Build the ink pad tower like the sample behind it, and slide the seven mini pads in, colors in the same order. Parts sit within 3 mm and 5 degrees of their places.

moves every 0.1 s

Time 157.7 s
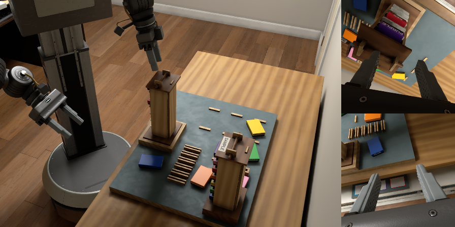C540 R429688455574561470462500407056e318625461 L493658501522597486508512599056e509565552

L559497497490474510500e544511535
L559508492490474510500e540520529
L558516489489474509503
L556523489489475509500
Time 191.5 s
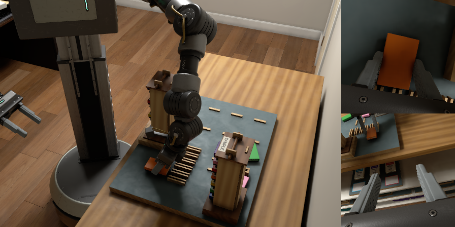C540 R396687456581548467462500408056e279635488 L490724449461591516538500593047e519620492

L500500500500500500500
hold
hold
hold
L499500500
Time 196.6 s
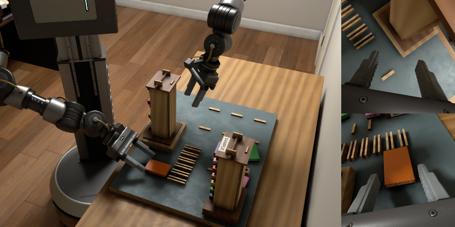C540 R483723452581548466462499408060e368666480 L518691495463592488466499594057e565608558

R500509500
R499504500500500500482
hold
hold
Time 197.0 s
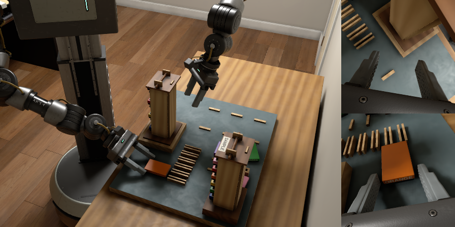C540 R483725452581548466462499408056e369667482 L518691495463592488466499594057e565608558

hold
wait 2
R500499500500500500493
R500494500500500500504
R500488500
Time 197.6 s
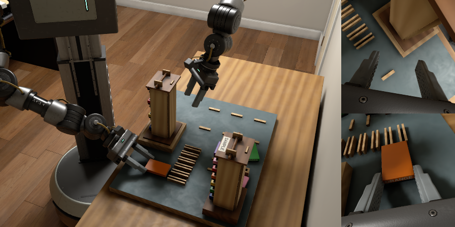C540 R483725452581548466462499408047e368667481 L518691495463592488466499594057e565608558

R498479503
R495473507501500499500
R488470516501500498500
R481471525501500496500
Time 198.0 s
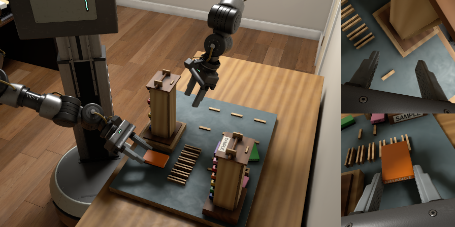C540 R481715455581547466461501408047e363663477 L518691495463592488466498594057e565608558

R475473533502500496500
R471475537502501496500
R468477542
R467480545501500498500
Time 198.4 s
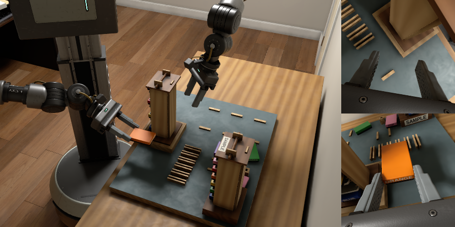C540 R469704470583544466461504408047e349664475 L518691495463592488466498594057e565608558

R469482547500500500500
R473484548499500502500
R487489546499499503500
R501493540499499503500
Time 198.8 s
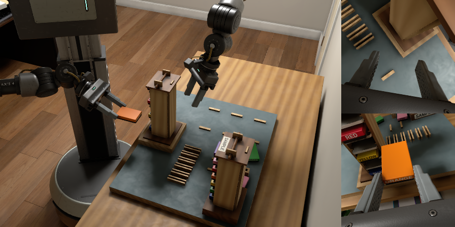C540 R459697489582546466461503408047e342667477 L518690495463592488466499594057e565608558

R516496533499499503500
R524498526499500503500
R523498518
R516499511
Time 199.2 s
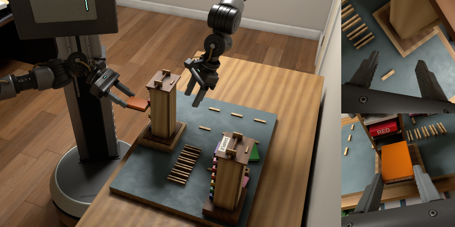C540 R467696500581548466461500408047e355671481 L518691495463592488466499594057e565608558

R507499505
hold
hold
hold
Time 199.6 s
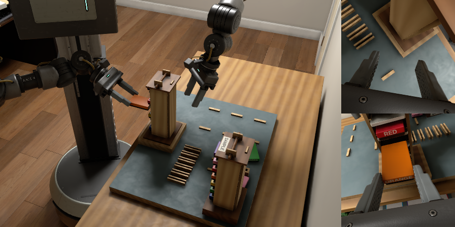C540 R469695502581548466461500408047e357671482 L518691495463592488466499594057e565608558

hold
R502500499
R504500498
R506499497
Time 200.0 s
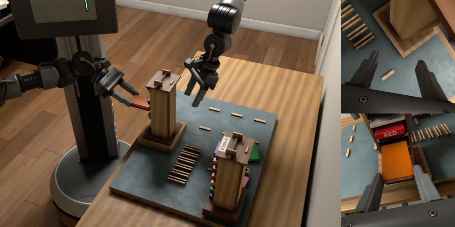C540 R470696501581548466461500408047e358671482 L518691495463592488466499594057e565608558

R507499496
R509499496
R510500496
R515499494
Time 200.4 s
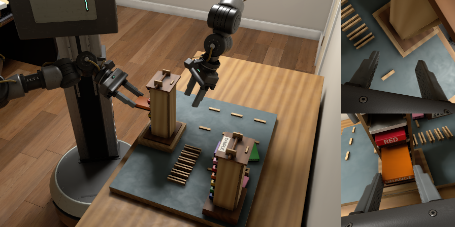C540 R474695499581548466461500408047e360671482 L518691495463592488466499594057e565608558

R520499491
R524499490
R524500490
R519500493
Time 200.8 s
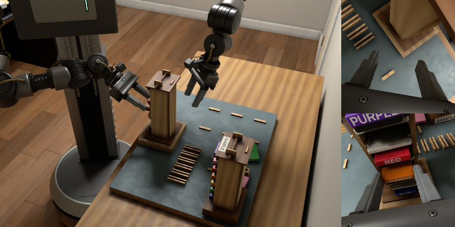C540 R484695495581548466461500408047e367671484 L518691495463592488466499594057e565608558

R512500495
R505500497
R501501499
hold
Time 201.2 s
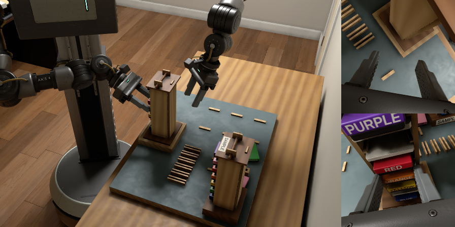C540 R486696494581548466461500408047e369671484 L518691495463592488466499594057e565608558

hold
R500500500500500500510
R500500500500500500509
hold
hold
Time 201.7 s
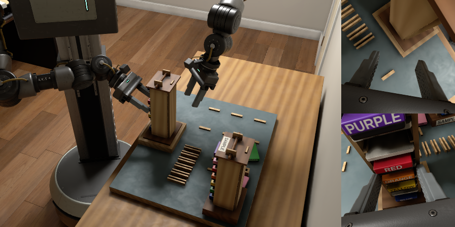C540 R486696494581548466461500408056e369671484 L518691495463592488466499594057e565608558

R499500501 L500500500500500500525
R494498503 L501500499501497500500
R488496504 L502501497502494500500
R479494504 L503503493504488501500
